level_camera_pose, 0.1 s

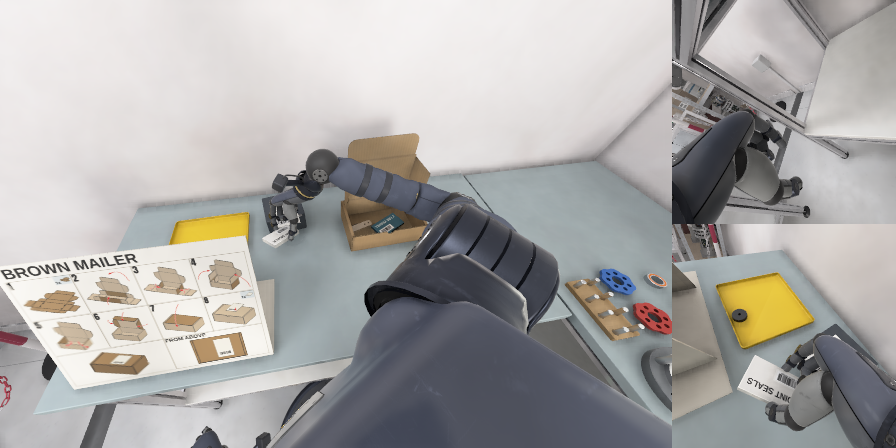R -142 496 381, -12 90 -42, -78 18 60, 29, tips 15 16 124, 14 75 125, 7 45 63, -10 42 56, -22 42 51. L -322 859 -61, -24 97 -2, 76 17 -63, 27, tips 15 -17 125, 15 -75 125, 6 -43 75, -10 -41 66, -22 -39 60. Base. Head -50 51. Camera 1465, 0 77 63, 100 0 0
R464624345488590458422518560029t500500500i500500500m500500500r500500500l500500500 L420715235476597498576517437027t500500500i500500500m500500500r500500500l500500500 B500500500 E500500

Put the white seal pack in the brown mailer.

R479623345486589456428521566013t501522495i503478495 Lt499500499
